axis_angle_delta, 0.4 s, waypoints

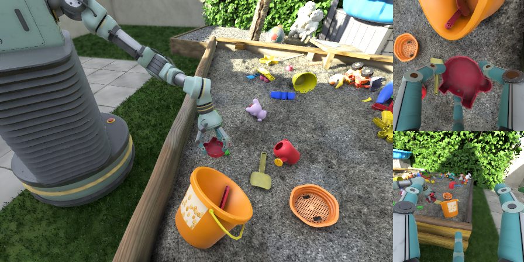R 450 -62 729, 56 83 -7, 76 -54 -37, 142, tips 0 -82 147, 71 41 147, -71 41 147. L 537 530 379, 41 8 -91, -22 -96 -19, 72, tips 0 51 146, 32 -18 146, -38 -23 146. Camera 986 195 900, -69 38 -62, 49 87 -2

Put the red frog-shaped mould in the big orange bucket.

right position: 0.0 0.0 0.0; rotation: 0.50 -0.85 0.14 0.1
left position: 11.6 -4.0 3.8; rotation: -0.68 -0.58 0.45 15.1; gripper: 5.7; thumb: 0.0 -1.7 -0.2; index: -1.6 1.2 -0.6; middle: 1.8 1.1 -0.4
